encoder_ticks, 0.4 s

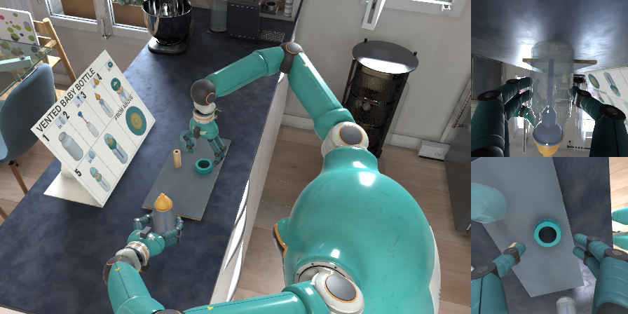R joints 120 76 -87 109 107 -85 -111, 472 -215 74, 1 0 -100, -98 19 0, 76, tips 0 -47 145, 12 46 146, -12 45 147. L joints -61 146 63 97 22 42 -28, 478 54 66, 0 -94 -34, 100 0 1, 55, tips 0 39 145, 12 -34 146, -12 -33 147. Torso joints 426. Base. Camera 106 693 995, 20 -70 -69, -95 -32 4
3408,2907,1055,3290,3264,1085,784,76,0,-47,145,12,46,146,-12,45,147,1349,3713,2764,3155,2296,2525,1730,55,0,39,145,12,-34,146,-12,-33,147,426,0,0,2048

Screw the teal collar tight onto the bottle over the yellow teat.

3387,2912,1051,3299,3246,1103,772,76,0,-46,145,12,46,146,-12,46,147,1349,3713,2764,3155,2296,2525,1730,40,0,7,136,12,-7,140,-12,-7,140,426,0,0,2048
